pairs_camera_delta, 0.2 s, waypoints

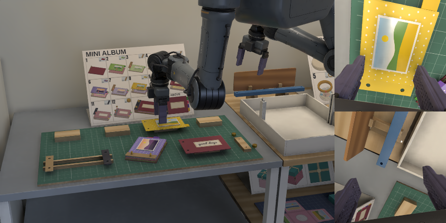R 331 -179 1799, -12 87 48, 70 42 -58, 94. L -26 17 1672, 0 93 37, 22 36 -90, 74. Base. Camera 702, -1 -93 -37

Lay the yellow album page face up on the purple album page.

R: position x=+0 y=+0 z=+0 | L: position x=+1 y=+6 z=+2 | base forward=+0 left=+0 turn_left=+0.0
